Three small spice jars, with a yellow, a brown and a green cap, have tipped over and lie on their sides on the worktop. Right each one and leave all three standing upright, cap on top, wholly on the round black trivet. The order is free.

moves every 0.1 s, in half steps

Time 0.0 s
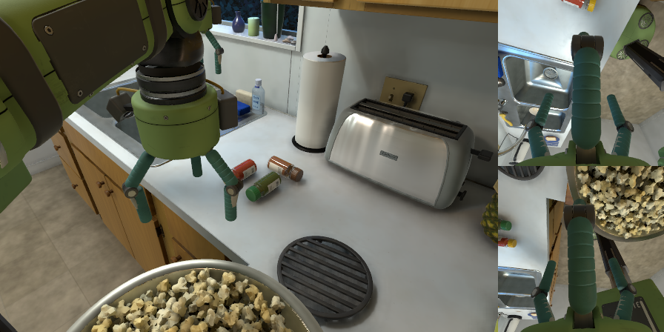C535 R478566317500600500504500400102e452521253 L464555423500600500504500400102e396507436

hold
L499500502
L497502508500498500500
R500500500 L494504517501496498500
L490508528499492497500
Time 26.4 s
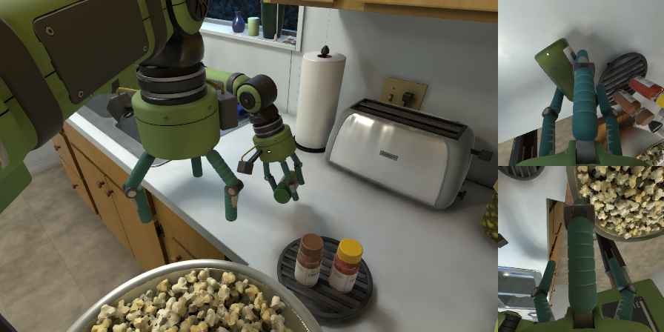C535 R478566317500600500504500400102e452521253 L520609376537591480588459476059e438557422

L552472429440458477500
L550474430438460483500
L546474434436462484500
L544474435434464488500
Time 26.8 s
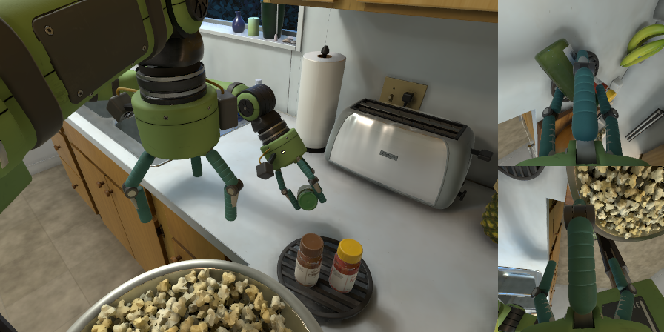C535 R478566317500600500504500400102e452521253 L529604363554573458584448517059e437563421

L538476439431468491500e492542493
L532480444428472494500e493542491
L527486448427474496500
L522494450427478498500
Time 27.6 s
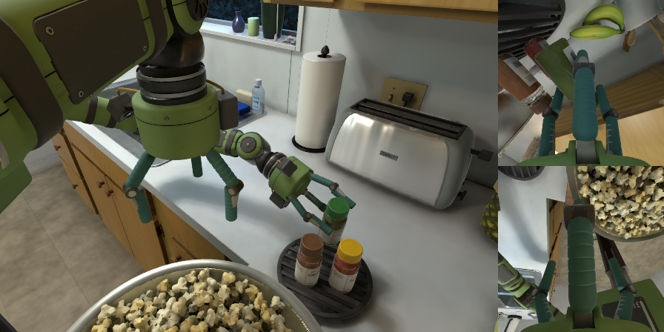C535 R478566317500600500504500400102e452521253 L537602346570522432571488569059e433585413

L500514487468498501500
L500510494481498500500
hold
hold
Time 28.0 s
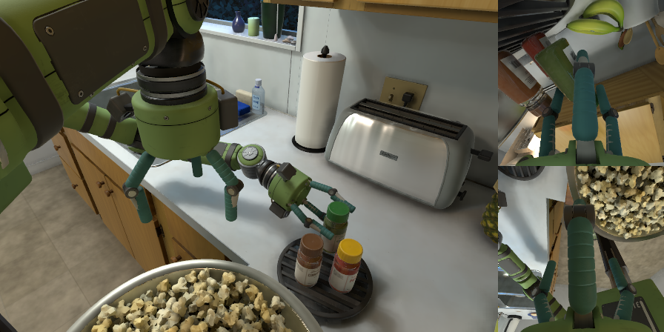C535 R478566317500600500504500400102e452521253 L537604345571514431570497571059e431593408

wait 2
L498512499
L498524499
L498530499
L500524500
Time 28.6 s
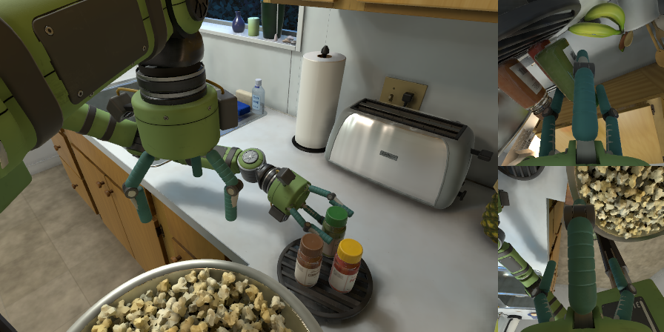C535 R478566317500600500504500400102e452521253 L537607345571514431570496571059e430595406

L500518500
L500512500
L500504500
L500504500499500502515
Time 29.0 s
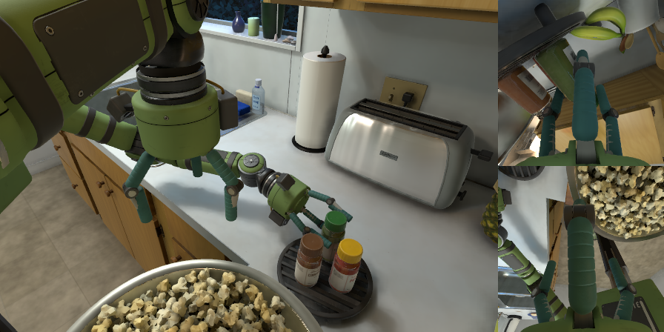C535 R478566317500600500504500400102e452521253 L537610345571514431570496571059e430596404

hold
hold
hold
hold
hold
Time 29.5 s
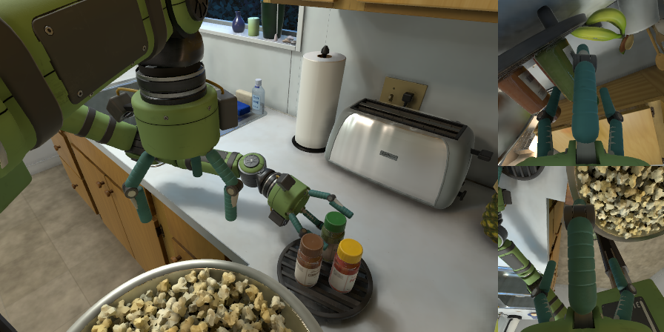C535 R478566317500600500504500400102e452521253 L537610345570514430571497571075e430596404

L491498507
L481494517
L468488531
L458480541
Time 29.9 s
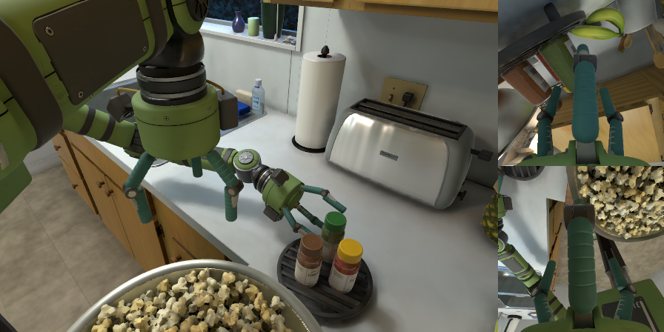C535 R478566317500600500504500400102e452521253 L533608349571515431570497571075e427596408

L446466551
L440450557504502501527
L432432561510504508500
L428422560514506515500
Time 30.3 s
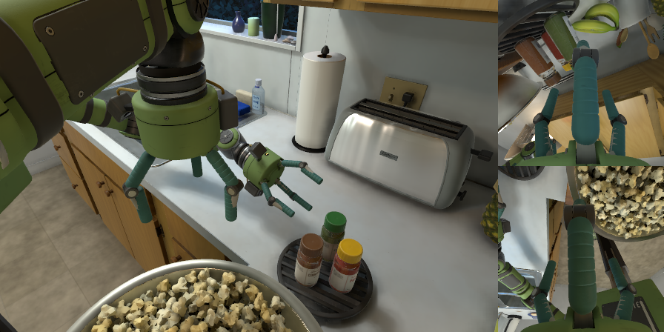C535 R478566317500600500504500400102e452521253 L522599359569519431571496570094e419590424

L432434561519504519500
L441462560522500522500e464402572
L454490552521498520500e468430548
L468506542516496516500e477454530
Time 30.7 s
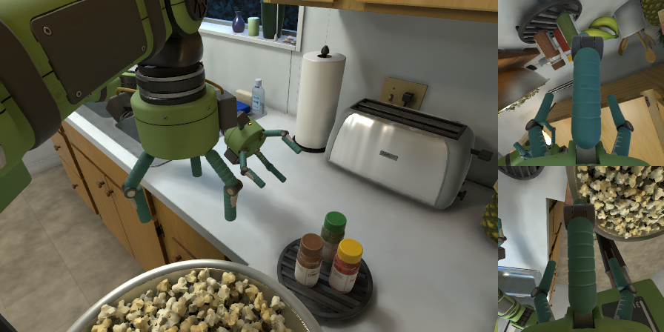C535 R478566317500600500504500400102e452521253 L512592370566536434571497570102e412572439

L483510524
hold
hold
hold
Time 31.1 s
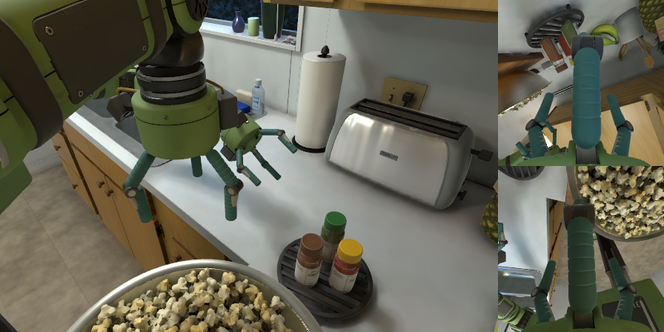C535 R478566318500600500504500400102e452521253 L510593372566539436571497570102e410569441

hold
hold
hold
hold
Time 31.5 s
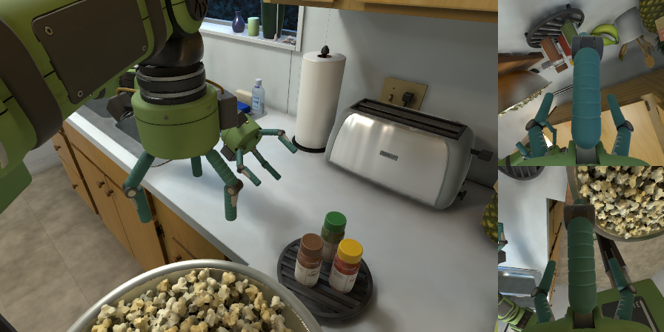C535 R478566318500600500504500400102e452521253 L510593372566539436571497570102e410569441

hold
hold
hold
hold
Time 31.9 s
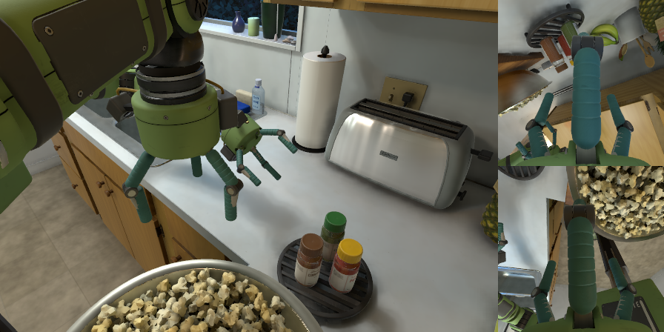C535 R478566318500600500504500400102e452521253 L510593372566539436571497570102e410569441

done
